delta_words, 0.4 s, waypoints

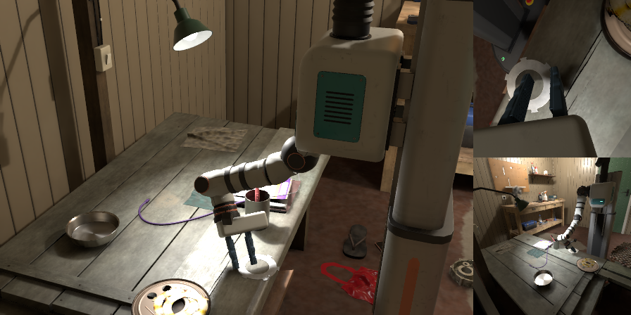R 4 823 1043, 23 77 -60, -93 -1 -37, 37. Camera 851, 0 45 90, 100 0 0

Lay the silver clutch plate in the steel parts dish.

R left 4 down 8 cw 1
